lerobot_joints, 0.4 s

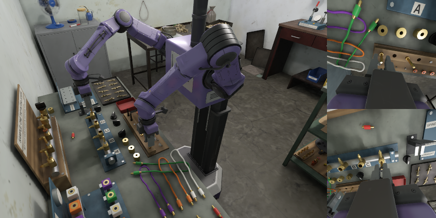R joints 128 14 36 78 -18 -78 55, 580 -138 976, 0 1 -100, 1 -100 -1, 11. L joints 147 21 23 126 -37 -47 64, 398 171 906, -1 -1 -100, 1 -100 1, 22. Torso joints 726. Base. Camera 629 733 1548, -38 -70 -61, -88 48 -1
{"right_j1.pos": 128.4, "right_j2.pos": 14.1, "right_j3.pos": 36.3, "right_j4.pos": 78.1, "right_j5.pos": -17.6, "right_j6.pos": -77.8, "right_j7.pos": 55.5, "right_grip.pos": 12, "left_j1.pos": 147.4, "left_j2.pos": 21.4, "left_j3.pos": 23.3, "left_j4.pos": 125.9, "left_j5.pos": -36.8, "left_j6.pos": -47.0, "left_j7.pos": 64.2, "left_grip.pos": 23, "t1.pos": 726.0, "forward.pos": 0.0, "left.pos": 0.0, "turn_left.pos": 0.0}

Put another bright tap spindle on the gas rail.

{"right_j1.pos": 128.4, "right_j2.pos": 14.1, "right_j3.pos": 36.3, "right_j4.pos": 78.0, "right_j5.pos": -17.6, "right_j6.pos": -77.8, "right_j7.pos": 55.5, "right_grip.pos": 0, "left_j1.pos": 147.5, "left_j2.pos": 20.9, "left_j3.pos": 23.3, "left_j4.pos": 125.9, "left_j5.pos": -36.9, "left_j6.pos": -46.9, "left_j7.pos": 64.6, "left_grip.pos": 0, "t1.pos": 726.0, "forward.pos": 0.0, "left.pos": 0.0, "turn_left.pos": 0.0}
